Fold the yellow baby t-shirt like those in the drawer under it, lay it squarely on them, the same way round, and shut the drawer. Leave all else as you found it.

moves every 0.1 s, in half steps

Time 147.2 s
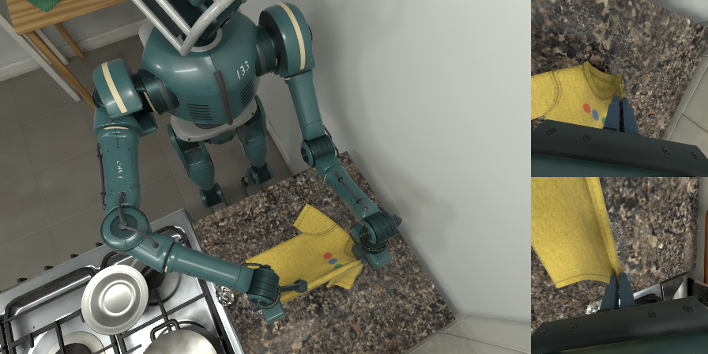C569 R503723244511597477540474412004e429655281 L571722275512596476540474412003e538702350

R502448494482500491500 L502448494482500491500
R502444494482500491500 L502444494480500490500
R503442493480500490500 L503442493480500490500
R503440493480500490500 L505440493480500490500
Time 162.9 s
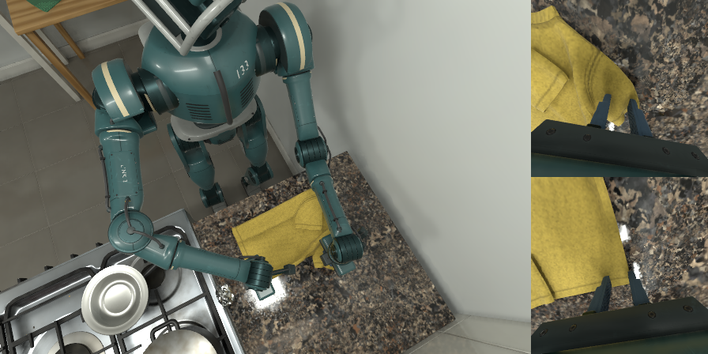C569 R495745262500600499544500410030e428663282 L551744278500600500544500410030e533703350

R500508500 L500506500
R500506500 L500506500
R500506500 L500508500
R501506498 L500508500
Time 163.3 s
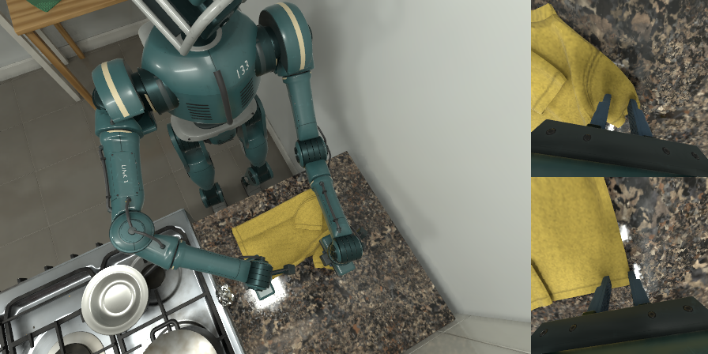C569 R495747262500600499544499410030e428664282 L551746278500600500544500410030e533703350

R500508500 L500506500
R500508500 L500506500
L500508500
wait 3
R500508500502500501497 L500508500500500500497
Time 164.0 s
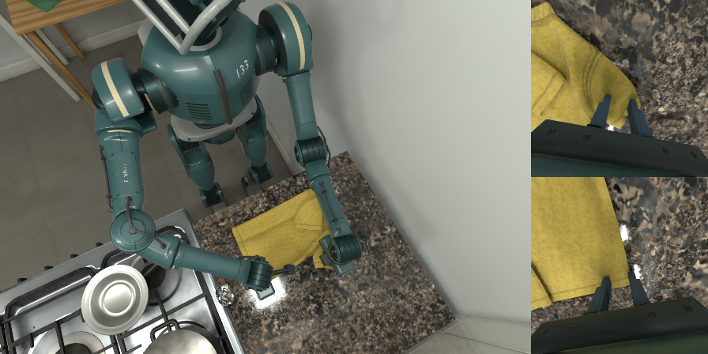C569 R495747262500600499544500410030e428664282 L551746278501600500544500410030e533703350

R500506500
R501506498500500500497 L500508500500500500497
R501508498498500499490
R500508500500500500497 L500508500500500500497
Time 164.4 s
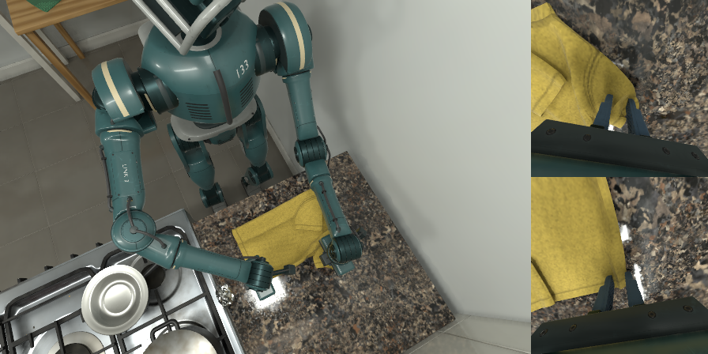C569 R495747262500600500544500410017e429665282 L551746278501600500544500410025e533703350

R498506499500500500506
hold
R500508500
L500506500
hold
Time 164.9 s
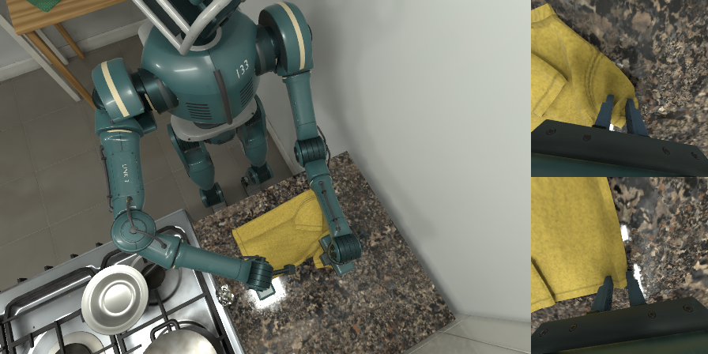C569 R495747262500600500544500410023e429664282 L551746278501600500544500410022e533703350

L500508500502500501504
hold
L500508500500500500497
hold
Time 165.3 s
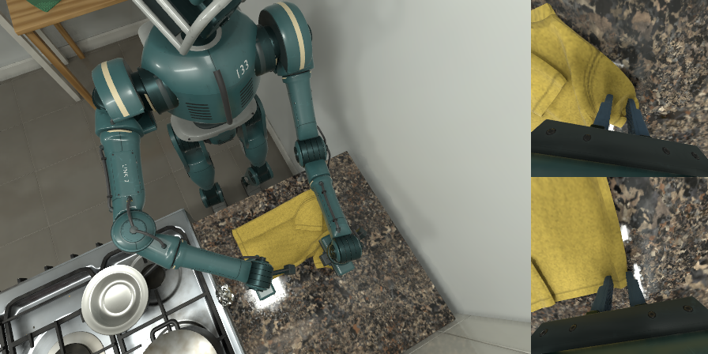C569 R495747262500600500544500410023e429664282 L551746278501600500544500410023e533703350

hold
hold
hold
hold
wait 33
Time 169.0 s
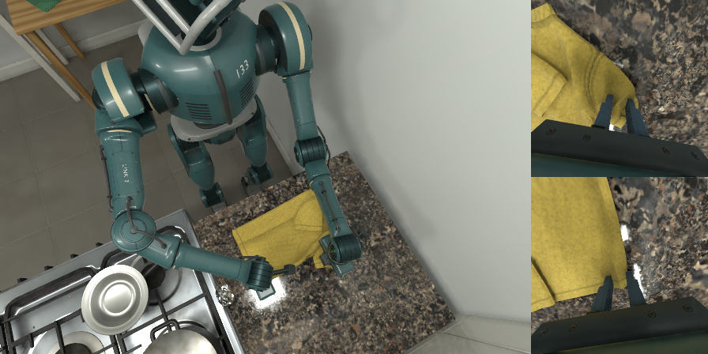C569 R495747262500600500544500410023e429664282 L551746278501600500544500410023e533703350

hold
hold
hold
R498508499500500500496 L500506500500500500496
hold
L500508500
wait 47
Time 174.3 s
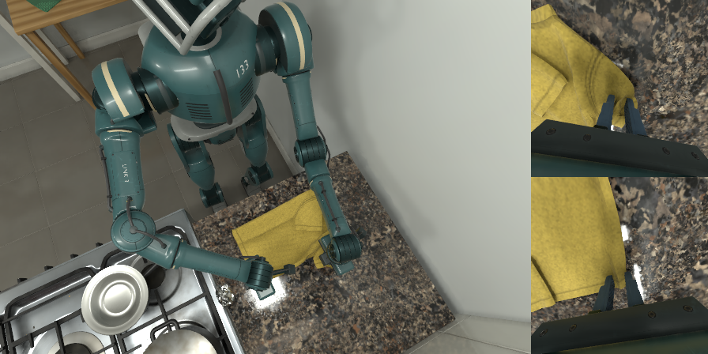C569 R495747262500600500544500410019e429664282 L551746278501600500544499410019e533703350

R500508500500500500496 L500508500502500501496
hold
hold
R499508497
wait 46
R499506497500502500496 L500510500500500500496
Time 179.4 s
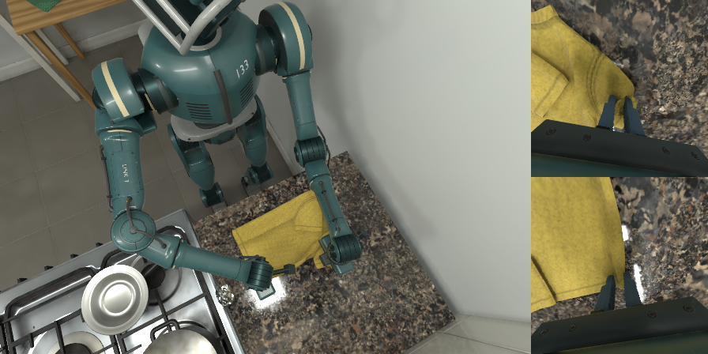C569 R495747262500600500545500410016e429665282 L551746278501600500544500410015e533703350

hold
R501508498500500500500 L500508500
hold
hold
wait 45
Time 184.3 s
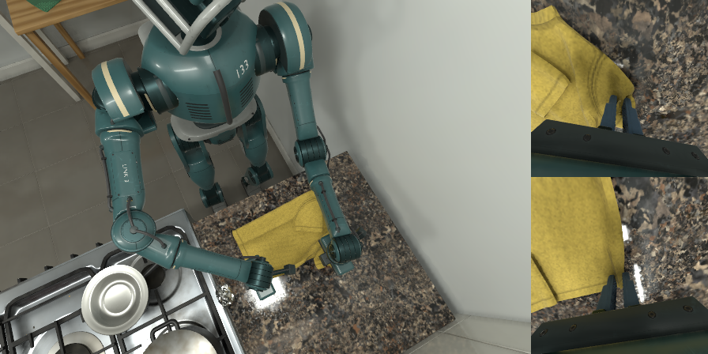C569 R495747262500600500544500410012e429665282 L551746278501600500543500410012e533703350

R498508499500500500497 L500508500500498500497
hold
R499508497500500500497 L500508500502500501500
hold
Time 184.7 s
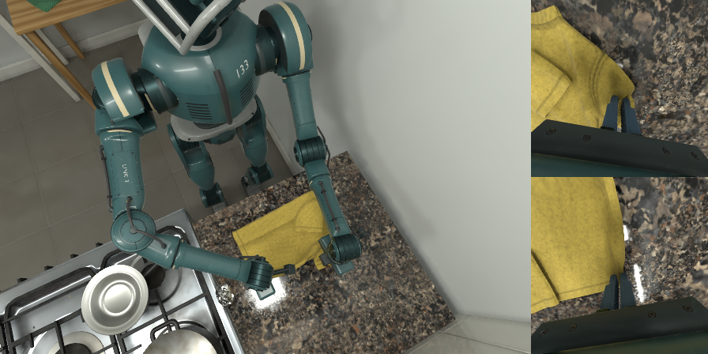C569 R495747262500600500544500410004e429665282 L551746278501600500544500410008e533703350

L500508500500500500497
R500508500
L502508501502500501503
hold
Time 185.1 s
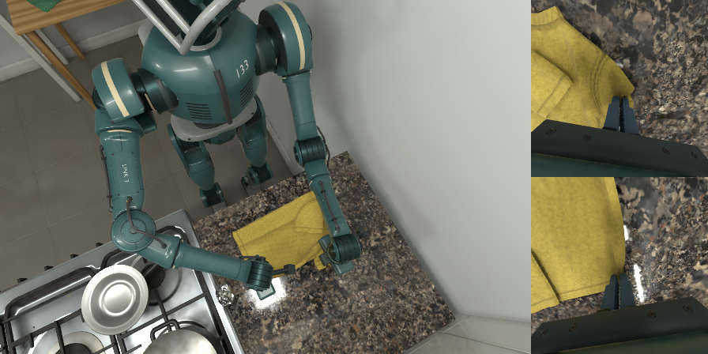C569 R495747262500600500544500410004e429665282 L551746278501600500544500410004e533703350

hold
L500508500500500500500
hold
hold
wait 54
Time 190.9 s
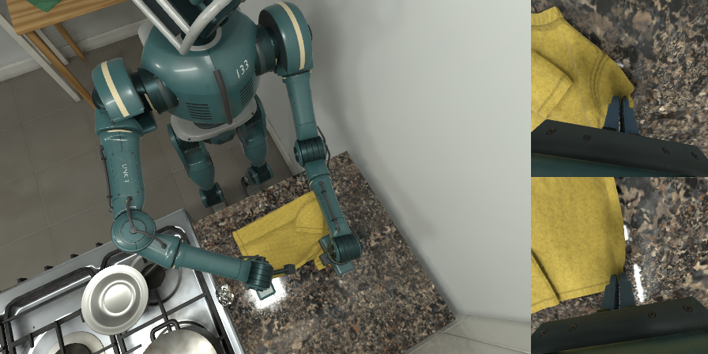C569 R495747262500600500544500410004e429665282 L551746278501600500544500410004e533703350

R500504500496500499500 L499502502498500499500
R500502500493500495500 L499498504494500498500
R499500502491502494500 L498492506491500496500
R497498501491502496500 L497486507489500496500
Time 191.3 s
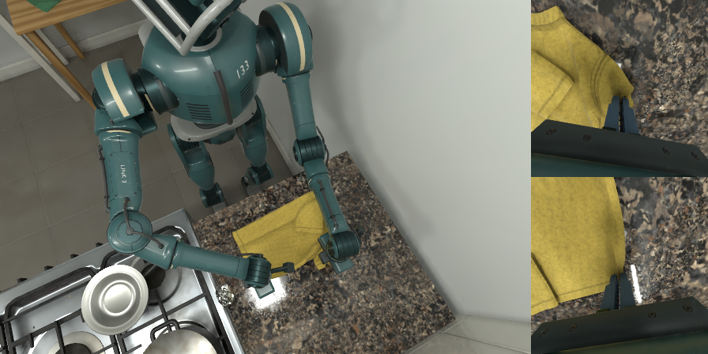C569 R495747262502600496544495410004e427664282 L550746279502600496544496410004e532706352

R497496501489500496500 L496482509489500496500
R497494501487500495500 L496482509489500496500
R499494502488500493500 L496480509487500495500
R499492502488500493500 L496480511485500494500
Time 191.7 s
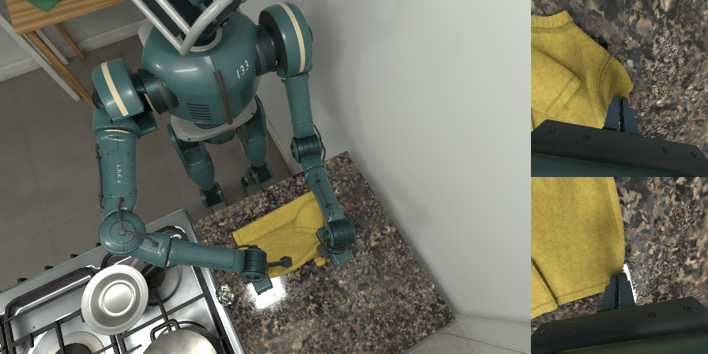C569 R495746263506599487544486411004e424662281 L549742280506599487543486411004e531711357

R499492502486500492500 L495480513486498492500
R499490504485500494500 L495478513486498492500
R498492506485500494500 L494476515485500494500
R496492505483500493500 L494476515485500494500
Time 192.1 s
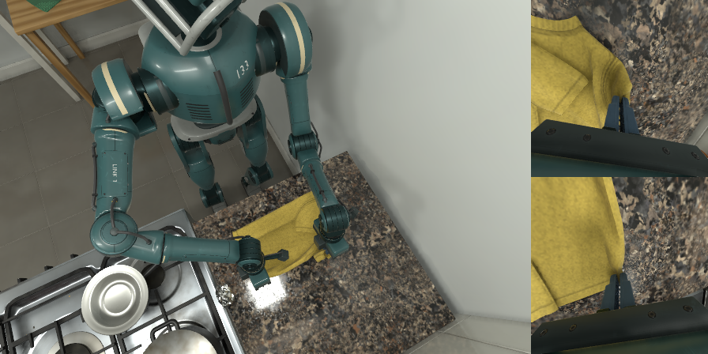C569 R494744263511597477543474413004e420659280 L548737283511597476543474413004e529716363

R495490507484500491500 L493476517486500492500
R497490507484500491500 L493476519486500492500
R497492507486500492500 L492478520485500494500
R496492509485500494500 L490478520485500494500
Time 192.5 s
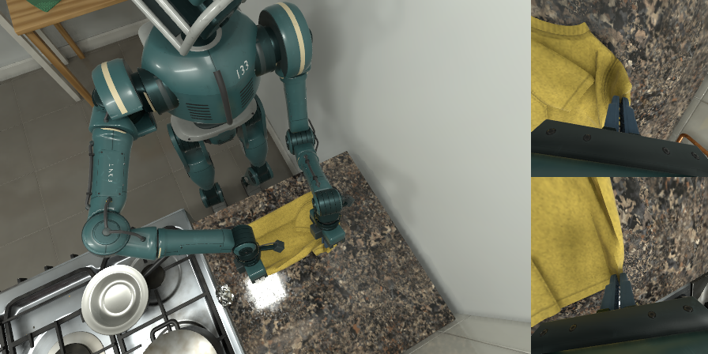C569 R494742265517593466541462417004e417658280 L547732287516593466541462417004e528720369

R494492509485502494500 L490480520486500492500
R494494509486500492500 L491484522486500492500
R494496509488500493500 L491488522488500493500
R496496511487500495500 L489492522487500495500e500518532
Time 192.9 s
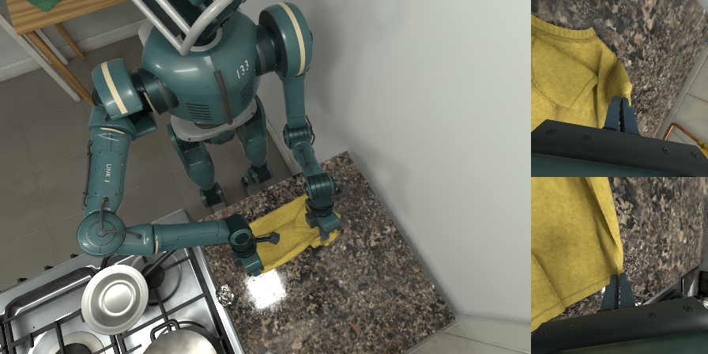C569 R493740267522588457538452421004e415658280 L544728292521588457539452421004e526724375

R496498509489500496500e500500500 L492498520489500496500
R496500509489500496500 L492502520491500496500
R497500507489500496500 L492506520491500494495
R496504509491500494500 L490512520491500494500
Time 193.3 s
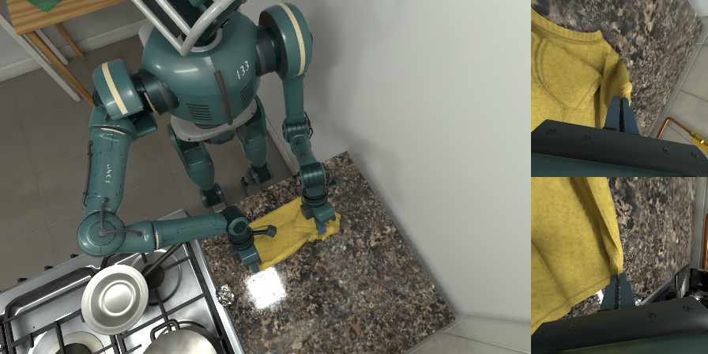C569 R492740269524583450537444425004e414659280 L542728296524583450537445425003e526728383

R497504507493500495500 L490516520493500497500
R496504505494500498500 L491518518494500498500
R498504506494500498500 L493518519494500498500
R498506506494500498500 L493520517493500497500
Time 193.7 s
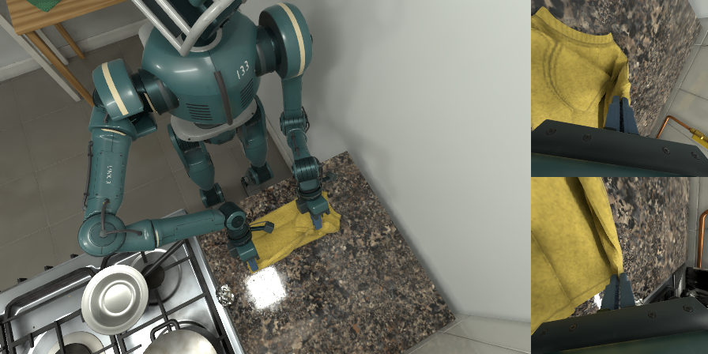C569 R491741270527580446535440428004e414661280 L540732300526580446535440428003e524730391

R498506506494500498500 L493522517493500497500
R499506504494500498500 L491522516494500498500
R499506504494500498500 L492522514494500498500
R499506504494500498500 L495522513
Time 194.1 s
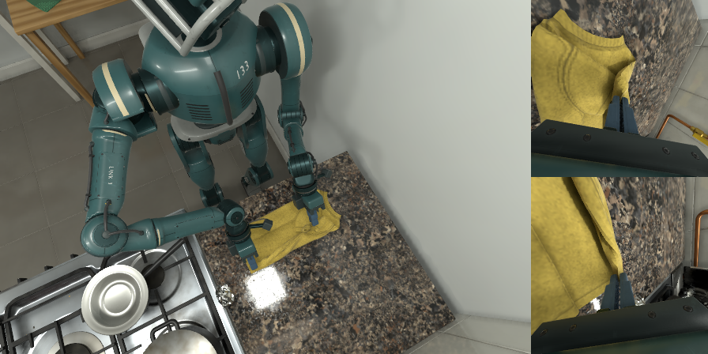C569 R491742271528577443534437430004e414663280 L539736303527577443534437431003e522732399

R499506504494500498500 L495522513497500497500
R499506504 L494520510494500498500
R499506504496500499500 L494518510
R499504502 L496514509496500499500
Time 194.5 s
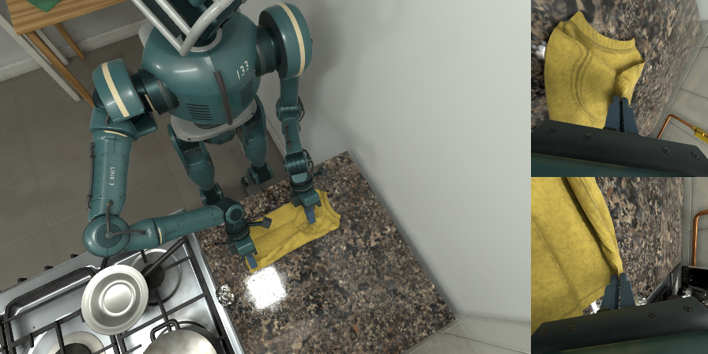C569 R490743272529575441533434432004e414664280 L538740306528575441533434433003e521732406

hold
R500500500498500499500 L499504502
Le506500500
hold
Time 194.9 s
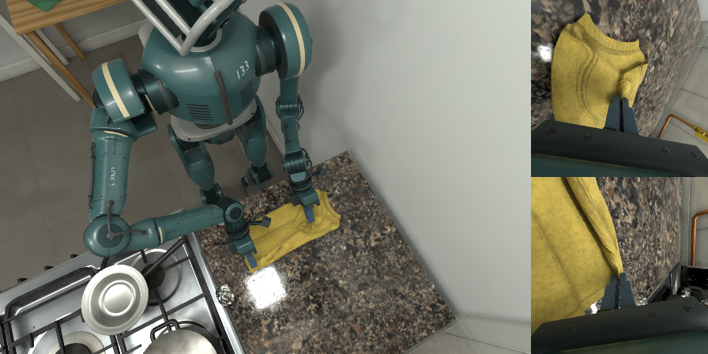C569 R490743272529574440533433433004e414665280 L537742306529575440533433433003e521732407

hold
R499500497
hold
hold
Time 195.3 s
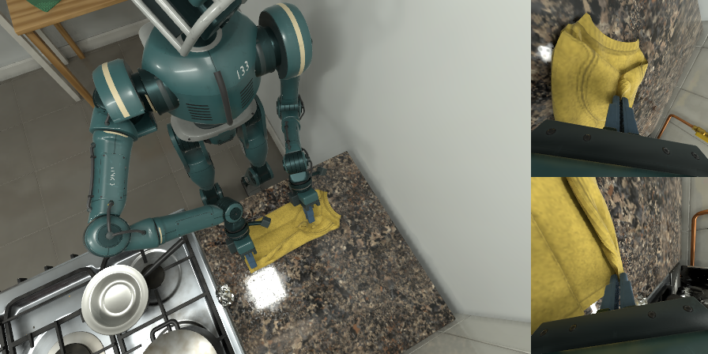C569 R490743272529574440533433433004e414665280 L537742306529575440533433433003e521732407

R500500500
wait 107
R500500500500500500513 L500500500500500500515
hold
hold
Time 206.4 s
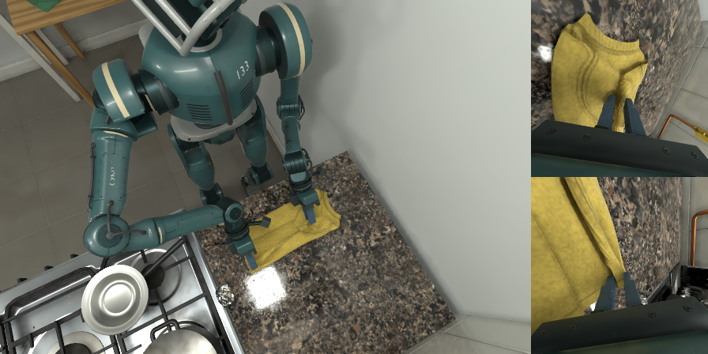C569 R490743272529574440533433433017e414665280 L537742306529575440533434433018e521732407

hold
R499500502 L499498502
R496496509 L497496507
R492494514 L494494515
R490490520 L490490520
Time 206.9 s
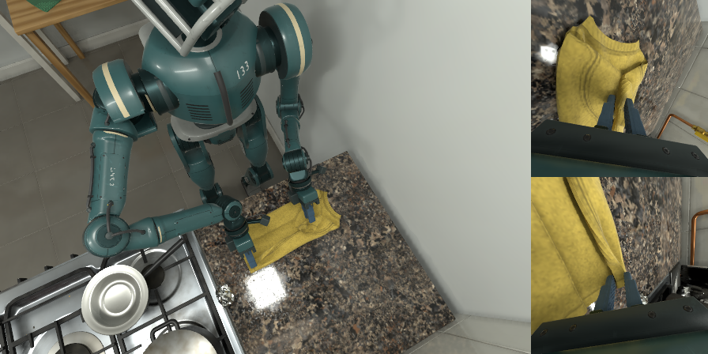C569 R489743274529574440533433433017e413665280 L537741308529575440533433433018e521732409

R490488520 L489488522
R491482522 L489482522
R492478520500500500516 L492478520500498500515
R493474519e494484498 L493474517
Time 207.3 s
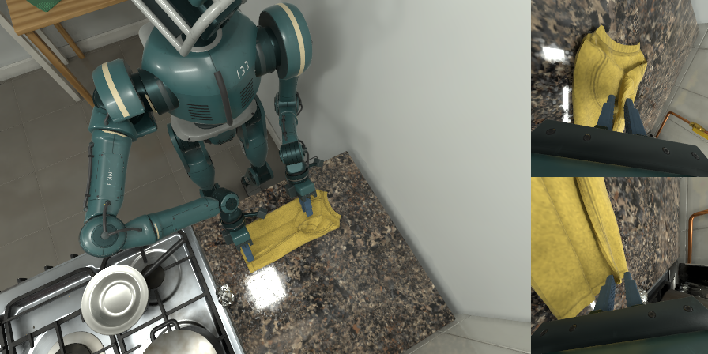C569 R487739278529574440533433433020e412664280 L534737312529574440533433433018e519732411

R492474514500500500529e494482498 L492474514500500500531
R495476507e494482498 L497476507
R499480502e498488499 L499480502
R500488500e498492499 L500488500
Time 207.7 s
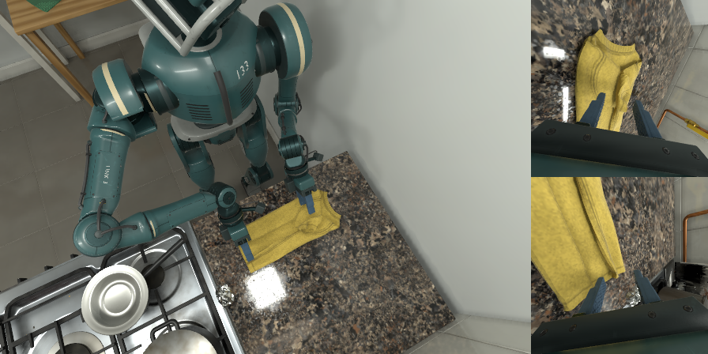C569 R486734280530574440533433433049e411660280 L534732314529574440533433433049e519732410

Re502498501 L500496500
hold
hold
hold
R504500500 L503500499 B499499500
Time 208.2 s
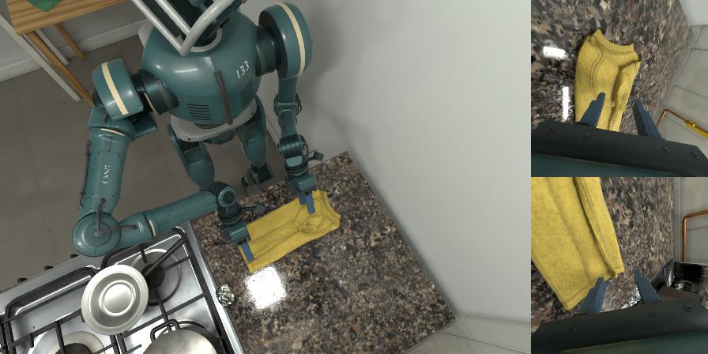C569 R486733280529574440533433433049e411660280 L534732314529574440533433433049e519732410

R507500498 L507500498 B498497500
R509500499 L510500497 B497496500
R513500499 L513500499 B497494500
R518500498 L518500498 B496493501
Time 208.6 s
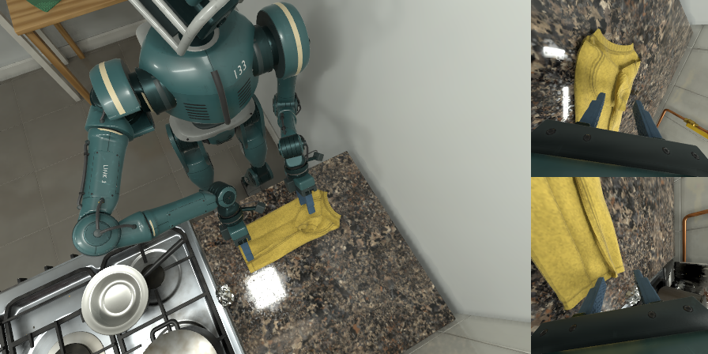C569 R486733280529574440533433433049e411660280 L534732314529574440533433433049e518732410

R520500497 L520500497e519500497 B495492501
R522498498 L521500495 B494490500
R524498499 L525500497 B493489500
R527500496 L526500495 B492488500
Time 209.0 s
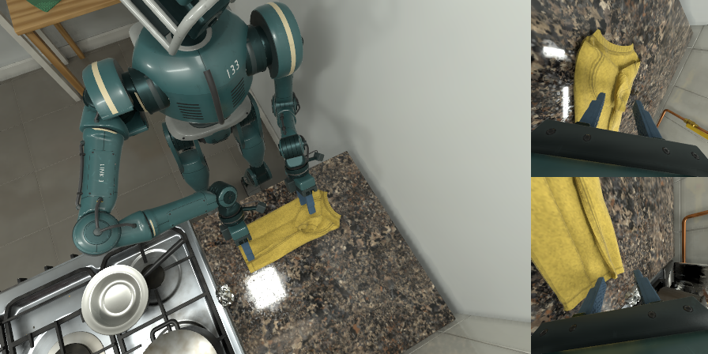C569 R487733280529574440533433433049e411661281 L534732314529575440533433433049e516732409

R529500497 L529500497 B492488500
R531500497 L531500497 B492487500
R531500497 L532500495 B491486501
R532500495 L532500495 B491486501
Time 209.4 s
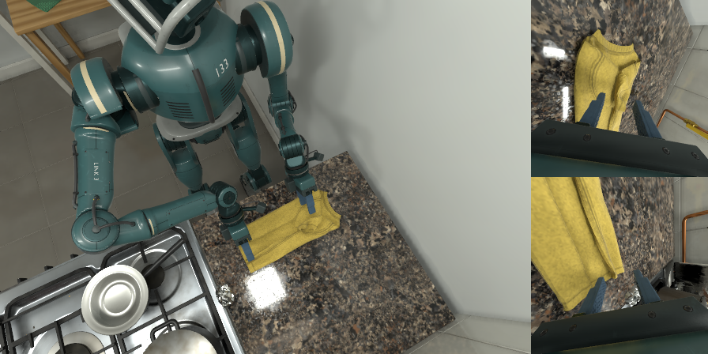C569 R487733280529574440533433433049e410661282 L534732314529575440534433433049e513732410

R532500495 L532498495 B491486500
R534500496 L534500496 B491486500
R533500498 L532500495 B491486500
R529498497e530494505 L529500497 B492487500
